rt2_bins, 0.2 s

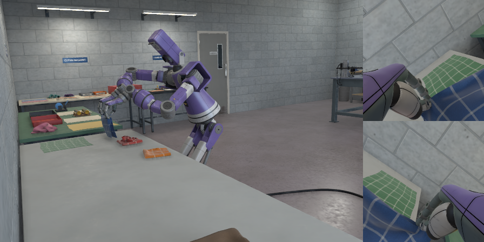R 612 -181 958, 30 -2 -95, 95 -7 30, 0, tips 14 52 120, 22 53 126, 3 53 125, -13 48 122. L 628 27 957, 29 -1 -96, -95 6 -29, 0, tips 21 -47 122, 24 -58 126, 4 -46 121, -12 -50 122. Base. Camera 1116 1916 1257, -47 -86 -18, -87 48 -5

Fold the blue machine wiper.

0 122 128 118 128 117 128 255 128 128 128 128 128 128 128 128 128 128 128 128 122 128 119 126 117 128 255 128 128 128 128 128 128 128 128 128 128 128 128 128 128 128
